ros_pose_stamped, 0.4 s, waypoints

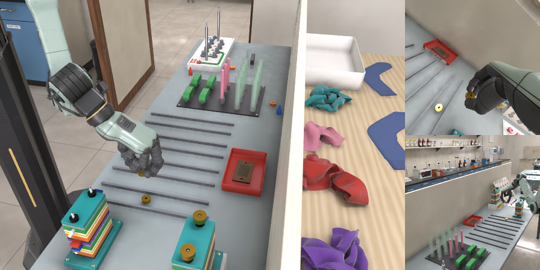R 283 -483 176, 0 0 -100, 88 -48 0, 18, tips 20 36 148, 31 72 149, 8 73 150, -14 52 68. Base. Camera 263 -1124 731, 21 78 -59, 96 -27 -1
pose: {position: {x: 0.2826, y: -0.4827, z: 0.1757}, orientation: {x: 0.860, y: 0.510, z: 0.001, w: 0.003}}
gripper: {position: 0.0179}
thumb: {thumb_x: 0.0198, thumb_y: 0.0356, thumb_z: 0.1485}
index: {index_x: 0.0309, index_y: 0.0723, index_z: 0.1494}
middle: {middle_x: 0.0079, middle_y: 0.0728, middle_z: 0.1500}
ring: {ring_x: -0.0135, ring_y: 0.0516, ring_z: 0.0677}
base: {forward: 0.0000, left: 0.0000, turn_left: 0.000}

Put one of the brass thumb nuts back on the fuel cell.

pose: {position: {x: 0.1661, y: -0.5454, z: 0.1961}, orientation: {x: 0.849, y: 0.528, z: -0.001, w: 0.000}}
gripper: {position: 0.0032}
thumb: {thumb_x: 0.0208, thumb_y: 0.0504, thumb_z: 0.1445}
index: {index_x: 0.0299, index_y: 0.0657, index_z: 0.1476}
middle: {middle_x: 0.0082, middle_y: 0.0651, middle_z: 0.1470}
ring: {ring_x: -0.0135, ring_y: 0.0507, ring_z: 0.0682}
base: {forward: -0.0001, left: 0.0000, turn_left: 0.000}
